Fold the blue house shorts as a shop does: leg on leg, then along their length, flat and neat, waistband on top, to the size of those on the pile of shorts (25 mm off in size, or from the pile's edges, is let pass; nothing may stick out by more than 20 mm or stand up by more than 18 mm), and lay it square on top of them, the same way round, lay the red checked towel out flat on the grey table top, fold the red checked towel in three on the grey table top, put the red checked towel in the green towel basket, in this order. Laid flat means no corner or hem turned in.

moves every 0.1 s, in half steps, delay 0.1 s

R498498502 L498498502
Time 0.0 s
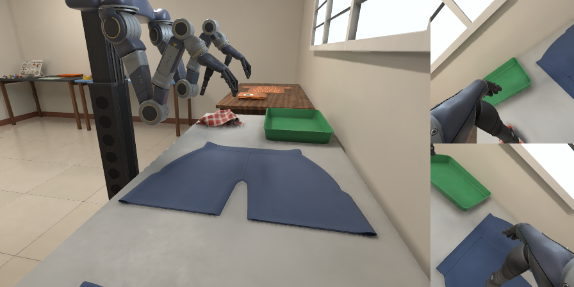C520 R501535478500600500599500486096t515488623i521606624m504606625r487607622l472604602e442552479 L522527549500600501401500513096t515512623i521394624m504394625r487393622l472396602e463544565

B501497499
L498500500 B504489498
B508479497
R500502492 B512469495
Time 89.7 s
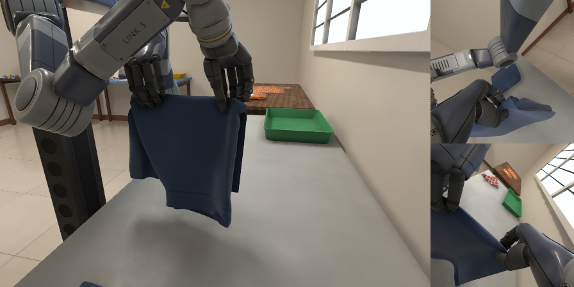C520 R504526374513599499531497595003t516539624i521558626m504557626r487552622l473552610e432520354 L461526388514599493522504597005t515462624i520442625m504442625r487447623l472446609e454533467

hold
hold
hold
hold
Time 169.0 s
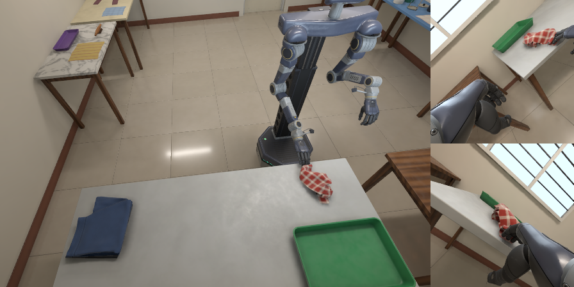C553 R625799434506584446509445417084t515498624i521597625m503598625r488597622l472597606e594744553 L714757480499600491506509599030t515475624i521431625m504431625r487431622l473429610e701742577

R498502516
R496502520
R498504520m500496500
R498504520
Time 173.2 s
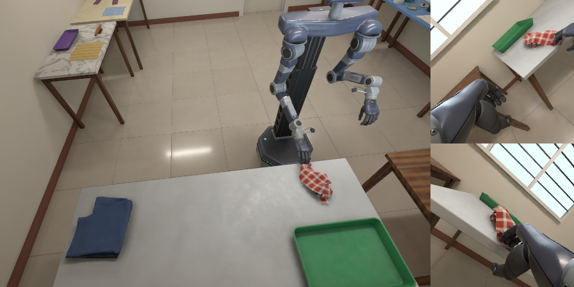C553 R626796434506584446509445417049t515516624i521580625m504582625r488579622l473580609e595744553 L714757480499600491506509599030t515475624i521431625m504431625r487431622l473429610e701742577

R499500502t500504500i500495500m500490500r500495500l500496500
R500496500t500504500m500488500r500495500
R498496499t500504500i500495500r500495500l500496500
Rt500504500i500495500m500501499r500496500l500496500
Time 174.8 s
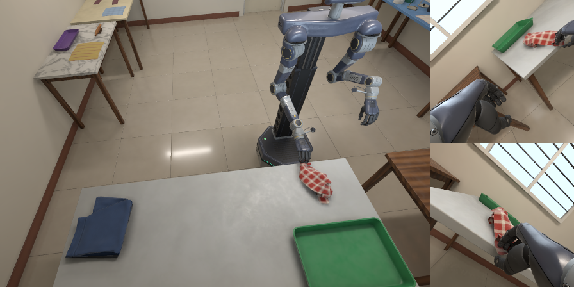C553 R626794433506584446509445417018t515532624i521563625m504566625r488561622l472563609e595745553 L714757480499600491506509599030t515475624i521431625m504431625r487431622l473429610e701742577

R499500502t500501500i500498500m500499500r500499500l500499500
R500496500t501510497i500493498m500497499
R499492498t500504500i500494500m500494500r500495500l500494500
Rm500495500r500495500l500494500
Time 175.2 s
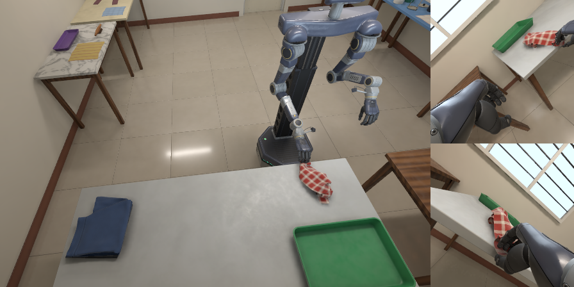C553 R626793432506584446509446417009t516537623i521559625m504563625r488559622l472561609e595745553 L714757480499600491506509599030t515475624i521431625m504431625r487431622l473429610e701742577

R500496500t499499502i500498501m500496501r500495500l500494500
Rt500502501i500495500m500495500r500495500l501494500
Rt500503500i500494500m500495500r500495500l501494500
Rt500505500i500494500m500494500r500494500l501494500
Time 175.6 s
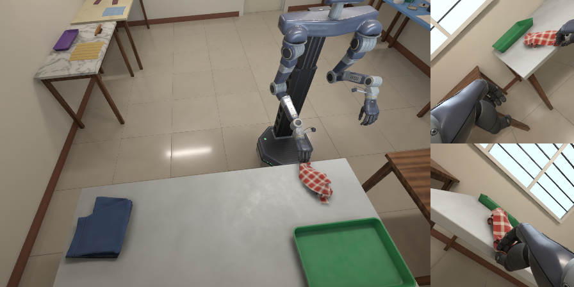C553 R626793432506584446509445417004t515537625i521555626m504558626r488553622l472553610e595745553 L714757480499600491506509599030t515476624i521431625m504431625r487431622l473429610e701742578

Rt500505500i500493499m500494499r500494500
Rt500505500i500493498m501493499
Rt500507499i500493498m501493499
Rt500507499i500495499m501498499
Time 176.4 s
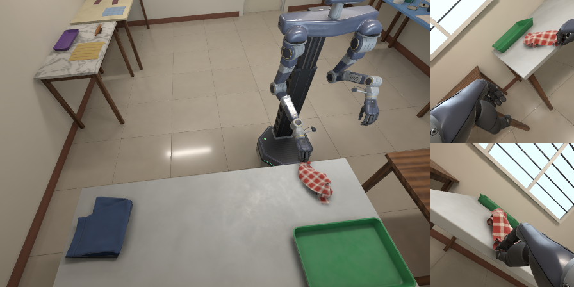C553 R626792432506584445509445417000t514542624i520552626m504554626r488547622l473549609e595745553 L714757480499600491506509599030t515475624i521431625m504431625r487431622l473429610e701742577

R497474495
R499456489
R501450488
R504450487498500499500
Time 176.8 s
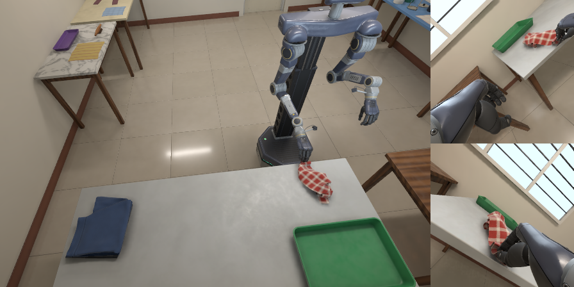C553 R626784430506584446509445417000t512542624i517551626m503553626r488547622l473549609e595745553 L714757480499600491506509599030t515475624i521431625m504431625r487431622l473429610e701742578

R503448482496500499500
R502446478
R501446475498500501500
R499442473496500501500
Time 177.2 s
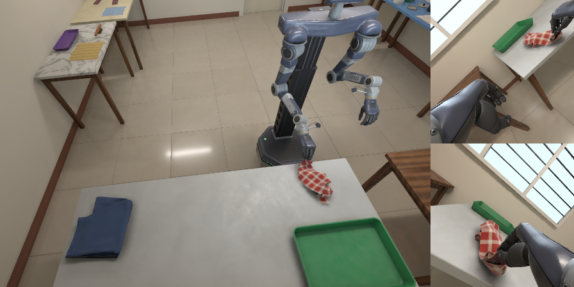C553 R626773425506583444509444418000t512542624i517551626m503553626r488547622l473549609e598745550 L714757480499600491506509599030t515476624i521431625m504431625r487431622l473429610e701742578

R499442473496500499500
R499440475496500499500
R500438477494500500500
R502438480492500500500
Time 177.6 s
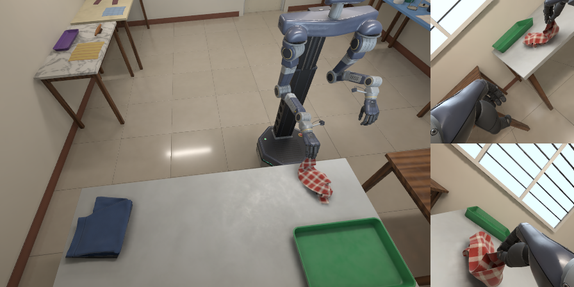C553 R627759419506581441508441420000t512542624i517551626m503553626r488547622l473549609e603745545 L714757480499600491506509599030t515476624i521431625m504431625r487431622l473429610e701742578

R499436481490500499500
R499436481490500499500
R500436479490500499500
R500434479490500499500e526496474
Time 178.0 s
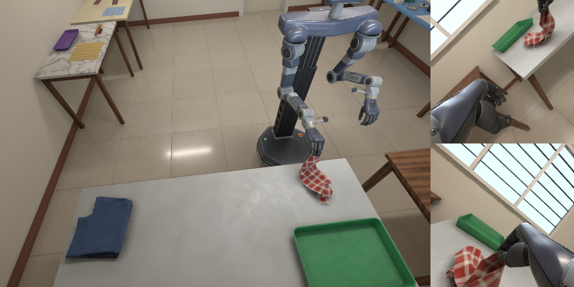C553 R627745413507576436508435424000t512542624i517551626m503553626r488547622l473549609e606745540 L714757480499600491506509599030t515475624i521431625m504431625r487431622l473429610e701742578

R501436482490500499500e526496474
R502436484488500499500e522496475
R500434485488500499500
R499434487488500499500
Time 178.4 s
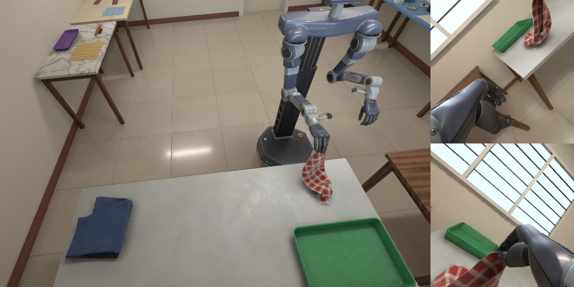C553 R627731409508571430508429430000t512542624i517551626m503553626r488547622l473549609e611744534 L714757480499600491506509599030t515475624i521431625m504431625r487431622l473429610e701742578

R497432489488500499500
R498432491490500497500
R497432495490500497500
R499430498490500499500
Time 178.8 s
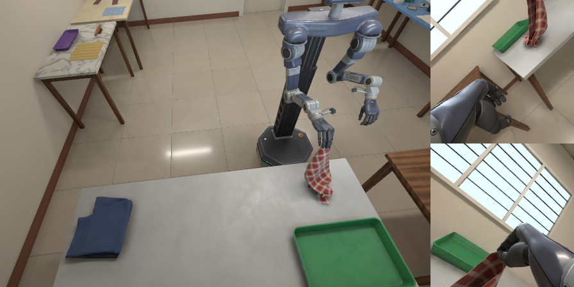C553 R627716406508565424507424436000t512542624i517551625m503552625r488547622l473549609e615742528 L714757480499600491506509599030t515475624i521431625m504431625r487431622l473429610e701742578

R499430498490500499500
R498430499488500499500
R498430499488500499500
R498432499490500499500
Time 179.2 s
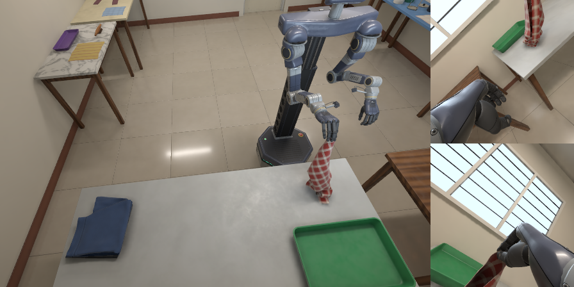C553 R626700405509558419506419442000t512542624i517551625m503552625r488547622l473549609e618740522 L714757480499600491506509599030t515475624i521431625m504431625r487431622l473429610e701742578

R496432499490500499500
R496434499490500499500
R498434499490500499500
R498436501492500498500
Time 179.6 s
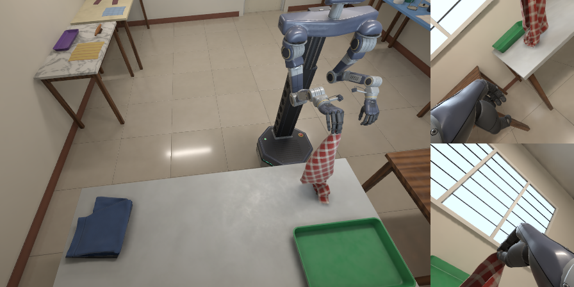C553 R626685404509552415506415448000t512542624i517551625m503552625r488547622l473549609e620737515 L714757480499600491506509599030t515475624i521431625m504431625r487431622l473429610e701742578

R498438501492500498500
R498440501490500499500
R498440501490500499500e517476471
R498444501492500500500
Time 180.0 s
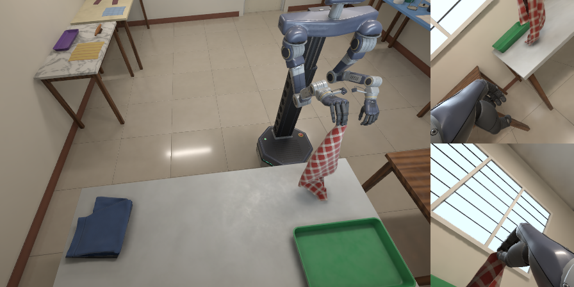C553 R625671404510546412505411454000t512542625i517551625m503552625r488547622l473549609e624732508 L714757480499600491506509599030t515475624i521431625m504431625r487431622l473429610e701742578

R498446501492500500500
R498448501492500500500
R497450503494500498500
R497454503494500498500
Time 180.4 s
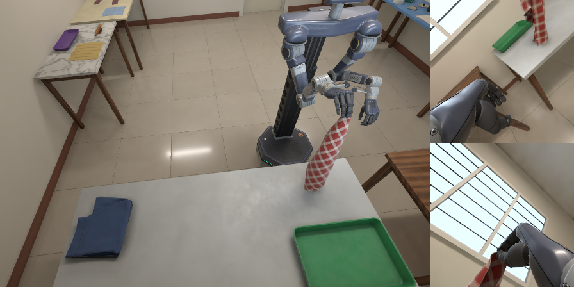C553 R625660404510542410504409458000t512542625i517551625m503552625r488547622l473549609e626727502 L714757480499600491506509599030t515475624i521431625m504431625r487431622l473429610e700742578

R497458503494500498500
R498462501494500500500
R498464501494500500500
R499474504
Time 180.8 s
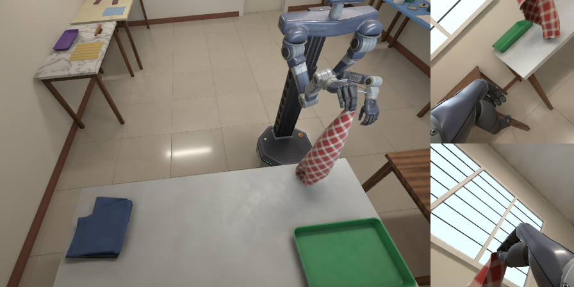C553 R625651403510538408504407462000t512542625i517551625m503552625r488547622l473549609e627723497 L714757480499600491506509599030t515475624i521431625m504431625r487431622l473429610e700742578

R499490504498500499500
hold
hold
hold
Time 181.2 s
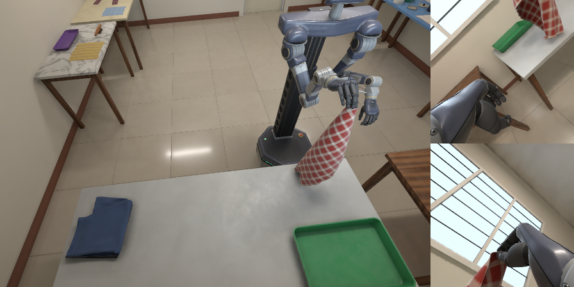C553 R625650404510537408504407463000t512542625i517551625m503552625r488547622l473549609e627722497 L714757480499600491506509599030t515475624i521431625m504431625r487431622l473429610e700742578

hold
hold
hold
hold
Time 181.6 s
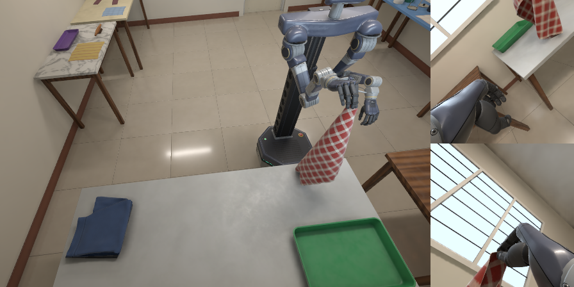C553 R625650404510537408504407463000t512542625i517551625m503552625r488547622l473549609e627722497 L714757480499600491506509599030t515476624i521431625m504431625r487431622l473429610e700742578

hold
hold
hold
hold
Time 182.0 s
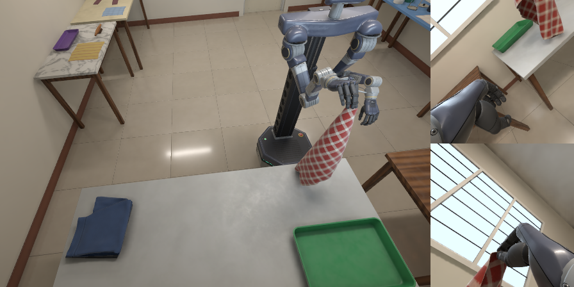C553 R625650404510537408504407463000t512542625i517551625m503552625r488547622l473549609e627722497 L714757480499600491506509599030t515475624i521431625m504431625r487431622l473429610e700742578

hold
hold
hold
hold
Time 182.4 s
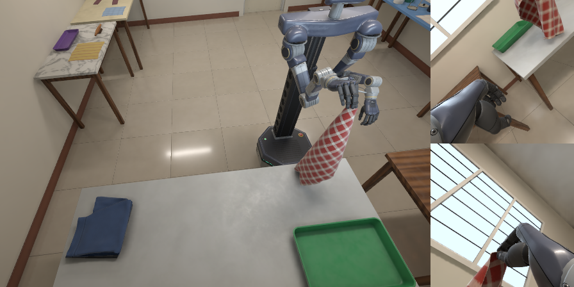C553 R625650404510537408504407463000t512542625i517551625m503552625r488547622l473549609e627722497 L714757480499600491506509599030t515475624i521431625m504431625r487431622l473429610e700742578

hold
hold
hold
hold
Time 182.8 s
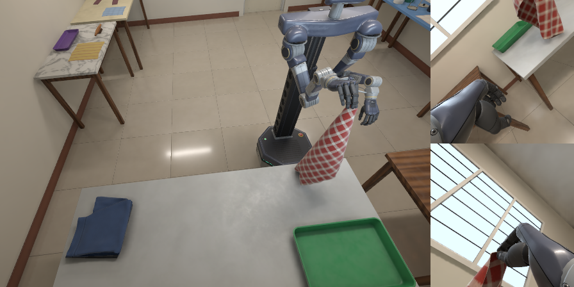C553 R625650404510537408504407463000t512542625i517551625m503552625r488547622l473549609e627722497 L714757480499600491506509599030t515475624i521431625m504431625r487431622l473429610e700742578

hold
hold
hold
hold
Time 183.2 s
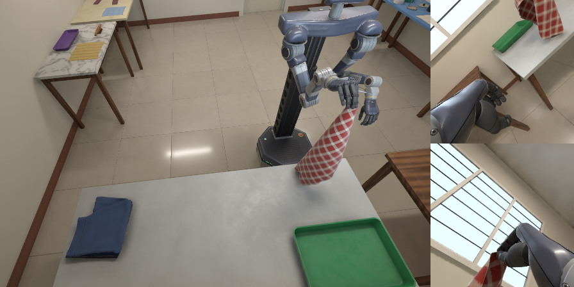C553 R625650404510537408504407463000t512542625i517551625m503552625r488547622l473549609e627722497 L714757480499600491506509599030t515475624i521431625m504431625r487431622l473429610e700742578

hold
hold
hold
hold
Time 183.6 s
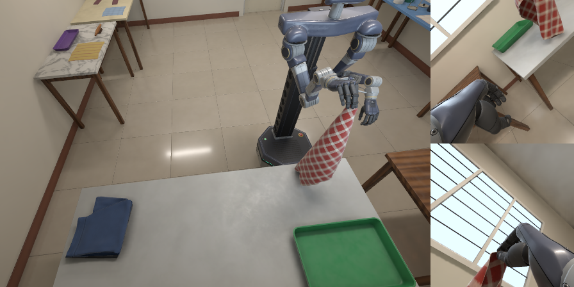C553 R625650404510537408504407463000t512542625i517551625m503552625r488547622l473549609e627722497 L714757480499600491506509599030t515475624i521431625m504431625r487431622l473429610e700742578

hold
hold
hold
hold
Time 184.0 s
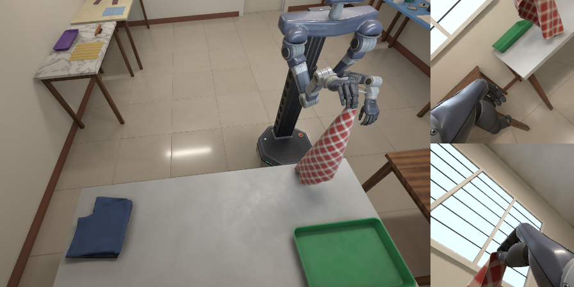C553 R625650404510537408504407463000t512542625i517551625m503552625r488547622l473549609e627722497 L714757480499600491506509599030t515475624i521431625m504431625r487431622l473429610e700742578

hold
hold
hold
hold
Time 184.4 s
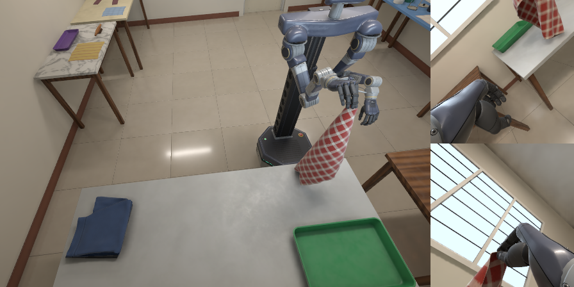C553 R625650404510537408504407463000t512542625i517551625m503552625r488547622l473549609e627722497 L714757480499600491506509599030t515475624i521431625m504431625r487431622l473429610e700742578

hold
hold
hold
hold
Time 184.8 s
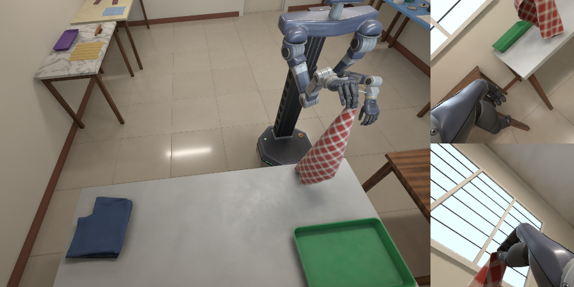C553 R625650404510537408504407463000t512542625i517551625m503552625r488547622l473549609e627722497 L714757480499600491506509599030t515475624i521431625m504431625r487431622l473429610e700742578

hold
hold
hold
hold
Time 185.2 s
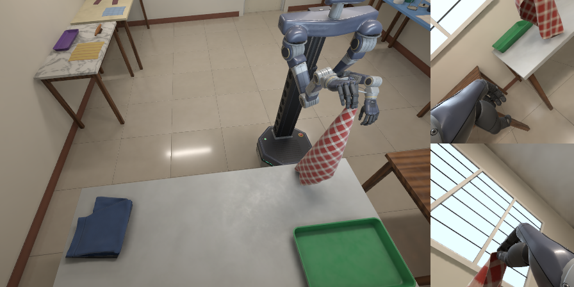C553 R625650404510537408504407463000t512542625i517551625m503552625r488547622l473549609e627722497 L714757480499600491506509599030t515475624i521431625m504431625r487431622l473429610e700742578

hold
hold
hold
hold
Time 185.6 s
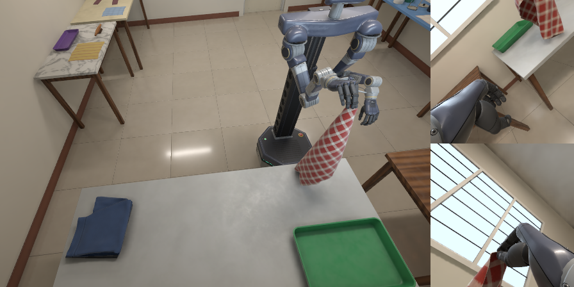C553 R625650404510537408504407463000t512542625i517551625m503552625r488547622l473549609e627722497 L714757480499600491506509599030t515475624i521431625m504431625r487431622l473429610e700742578

hold
hold
hold
hold
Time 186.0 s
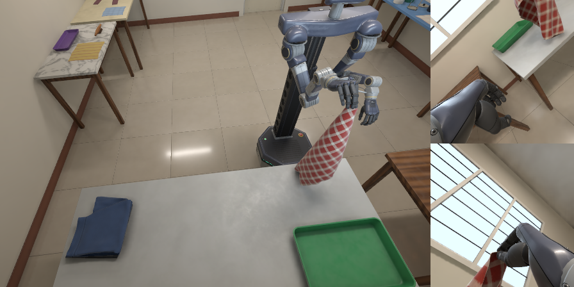C553 R625650404510537408504407463000t512542625i517551625m503552625r488547622l473549609e627722497 L714757480499600491506509599030t515476624i521431625m504431625r487431622l473429610e700742578

hold
hold
hold
hold
hold
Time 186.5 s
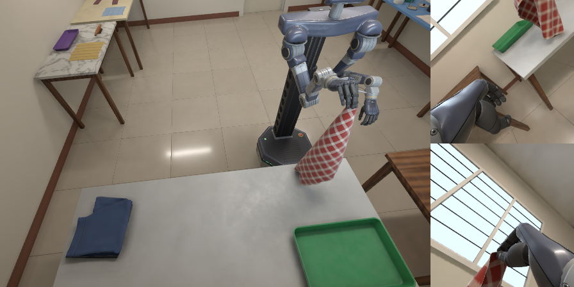C553 R625650404510537408504407463000t512542625i517551625m503552625r488547622l473549609e627722497 L714757480499600491506509599030t515475624i521431625m504431625r487431622l473429610e700742578

hold
hold
hold
hold
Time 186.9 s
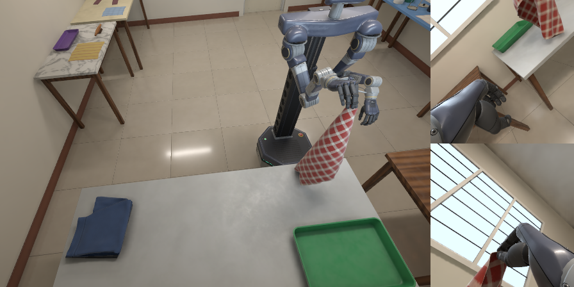C553 R625650404510537408504407463000t512542625i517551625m503552625r488547622l473549609e627722497 L714757480499600491506509599030t515475624i521431625m504431625r487431622l473429610e700742578

hold
hold
hold
hold
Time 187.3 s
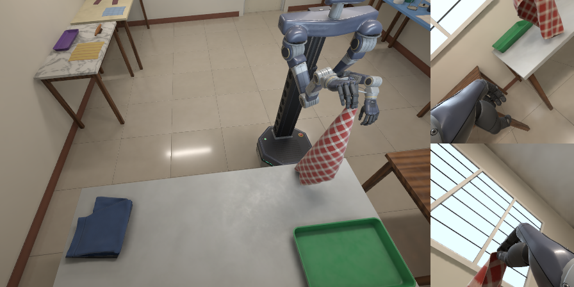C553 R625650404510537408504407463000t512542625i517551625m503552625r488547622l473549609e627722497 L714757480499600491506509599030t515475624i521431625m504431625r487431622l473429610e700742578

hold
hold
hold
R499496504 L499498502
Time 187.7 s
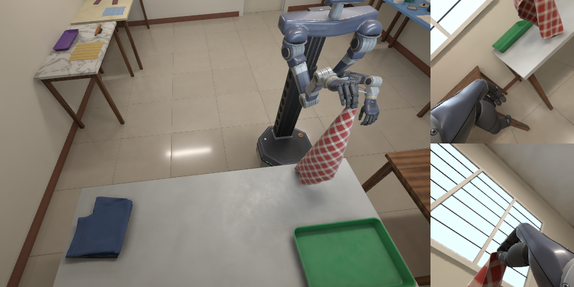C553 R625650404510537408504407463000t512542625i517551625m503552625r488547622l473549609e627722497 L714757480499600491506509599030t515476624i521431625m504431625r487431622l473429610e700742578

R499488504e504488499 L499488502e501492498
R499474504e504474499 L499474502e501476498
R499460504e501462498 L499462502e501464498
R499450504e502454494 L499452502e500462494
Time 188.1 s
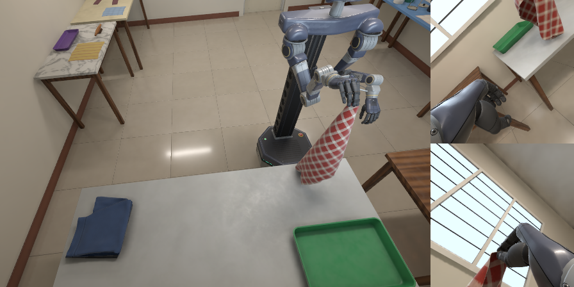C553 R625645404510537408504407463000t512542625i517551625m503552625r488547622l473549609e628717497 L714752480499600491506509599030t515475624i521431625m504431625r487431622l473429610e701737578

R499450502e502452492 L499450502e500462492
R499458502e501458498 L499456502e502462494
R499460502e498460499 L499460502e501462498
R499458502e499460498 L499458502e501460498
